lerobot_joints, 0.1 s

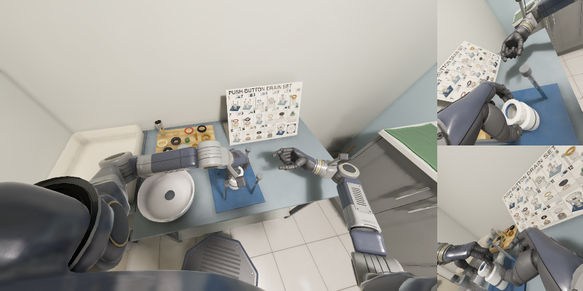R joints 57 38 -63 62 118 -82 -11, 477 -149 151, -42 90 -14, 90 43 0, 28, tips 15 17 124, 15 76 125, 7 44 74, -10 40 66, -22 39 59. L joints 38 54 -92 116 34 -74 37, 401 10 128, 0 -1 -100, -79 61 0, 61, tips 15 -9 124, 24 -85 125, 6 -85 125, -10 -40 66, -22 -39 58. Torso joints 629. Base. Head 13 52. Camera 107 17 663, 60 14 -79, 23 -97 0
{"right_j1.pos": 57.3, "right_j2.pos": 38.0, "right_j3.pos": -62.8, "right_j4.pos": 61.9, "right_j5.pos": 117.9, "right_j6.pos": -82.4, "right_j7.pos": -11.3, "right_grip.pos": 29, "right_thumb_x.pos": 14.7, "right_thumb_y.pos": 17.1, "right_thumb_z.pos": 124.3, "right_index_x.pos": 15.2, "right_index_y.pos": 76.1, "right_index_z.pos": 125.1, "right_middle_x.pos": 6.6, "right_middle_y.pos": 43.5, "right_middle_z.pos": 74.0, "right_ring_x.pos": -9.9, "right_ring_y.pos": 39.9, "right_ring_z.pos": 65.8, "right_little_x.pos": -21.6, "right_little_y.pos": 39.4, "right_little_z.pos": 59.2, "left_j1.pos": 38.2, "left_j2.pos": 53.6, "left_j3.pos": -91.7, "left_j4.pos": 116.5, "left_j5.pos": 34.2, "left_j6.pos": -73.8, "left_j7.pos": 37.1, "left_grip.pos": 63, "left_thumb_x.pos": 14.6, "left_thumb_y.pos": -8.9, "left_thumb_z.pos": 124.5, "left_index_x.pos": 23.8, "left_index_y.pos": -84.7, "left_index_z.pos": 125.4, "left_middle_x.pos": 6.5, "left_middle_y.pos": -84.7, "left_middle_z.pos": 125.2, "left_ring_x.pos": -9.6, "left_ring_y.pos": -40.4, "left_ring_z.pos": 65.8, "left_little_x.pos": -21.8, "left_little_y.pos": -39.3, "left_little_z.pos": 57.6, "t1.pos": 628.5, "forward.pos": 0.0, "left.pos": 0.0, "turn_left.pos": 0.0, "pan.pos": 13.2, "tilt.pos": 51.6}

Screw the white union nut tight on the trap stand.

{"right_j1.pos": 57.1, "right_j2.pos": 37.9, "right_j3.pos": -62.8, "right_j4.pos": 61.3, "right_j5.pos": 117.9, "right_j6.pos": -82.5, "right_j7.pos": -11.8, "right_grip.pos": 28, "right_thumb_x.pos": 14.8, "right_thumb_y.pos": 16.9, "right_thumb_z.pos": 124.9, "right_index_x.pos": 15.2, "right_index_y.pos": 76.4, "right_index_z.pos": 124.9, "right_middle_x.pos": 6.6, "right_middle_y.pos": 43.5, "right_middle_z.pos": 74.1, "right_ring_x.pos": -9.9, "right_ring_y.pos": 39.8, "right_ring_z.pos": 65.8, "right_little_x.pos": -21.6, "right_little_y.pos": 39.5, "right_little_z.pos": 59.1, "left_j1.pos": 25.9, "left_j2.pos": 47.4, "left_j3.pos": -87.9, "left_j4.pos": 115.8, "left_j5.pos": 15.9, "left_j6.pos": -94.9, "left_j7.pos": 65.1, "left_grip.pos": 57, "left_thumb_x.pos": 15.6, "left_thumb_y.pos": -13.9, "left_thumb_z.pos": 124.5, "left_index_x.pos": 23.8, "left_index_y.pos": -81.7, "left_index_z.pos": 125.4, "left_middle_x.pos": 6.5, "left_middle_y.pos": -82.7, "left_middle_z.pos": 125.2, "left_ring_x.pos": -9.6, "left_ring_y.pos": -40.4, "left_ring_z.pos": 66.0, "left_little_x.pos": -20.7, "left_little_y.pos": -39.3, "left_little_z.pos": 59.7, "t1.pos": 631.1, "forward.pos": 0.1, "left.pos": 0.1, "turn_left.pos": 0.0, "pan.pos": 13.2, "tilt.pos": 51.6}
